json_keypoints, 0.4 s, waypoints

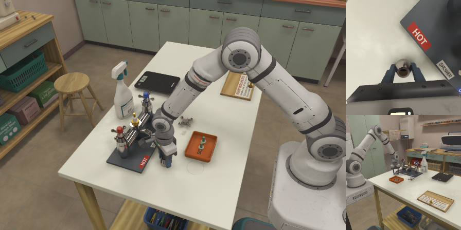R 582 69 17, 1 0 -100, 79 -61 0, 44. Base. Camera 279 728 900, 28 -70 -66, -93 -36 -1
{"arm": {"points": [581.1, 68.9, 137.2, 556.5, 88.4, 17.1, 606.9, 49.8, 17.3]}, "base": [0.0, 0.0, 0.000]}

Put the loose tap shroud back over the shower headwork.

{"arm": {"points": [603.3, 57.7, 206.9, 581.4, 76.4, 86.7, 626.8, 39.4, 87.0]}, "base": [0.1, 0.0, 0.000]}
